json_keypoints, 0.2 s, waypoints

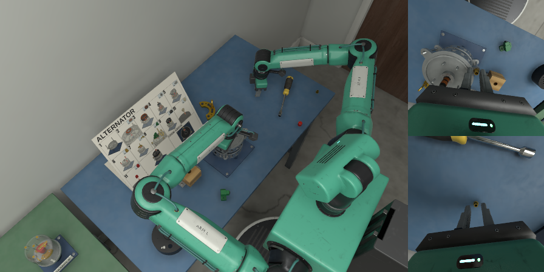R 523 -495 36, 0 0 -100, -62 79 0, 26. L 442 -100 168, 1 0 -100, -8 100 0, 18. Camera 146 429 1306, 30 -40 -87, -82 -58 -2
{"right": {"points": [522.6, -495.0, 155.6, 536.9, -512.7, 35.6, 508.7, -476.9, 35.6]}, "left": {"points": [441.7, -100.4, 287.7, 440.7, -81.0, 167.8, 443.9, -118.9, 167.6]}}

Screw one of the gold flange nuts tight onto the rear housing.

{"right": {"points": [522.5, -494.9, 155.9, 537.0, -512.6, 35.9, 508.7, -476.8, 35.9]}, "left": {"points": [441.8, -100.4, 287.8, 431.7, -83.6, 167.9, 452.3, -115.5, 167.7]}}
